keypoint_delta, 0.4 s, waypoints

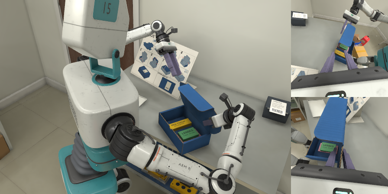R 300 823 878, -28 74 61, 90 -2 43, 24. L 163 703 1109, 37 68 -63, -57 -38 -73, 40. Base. Camera 951, 0 61 79, 100 -1 0

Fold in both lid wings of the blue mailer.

R515478463503500502503500501 L523522514471527517503494493 B500500500
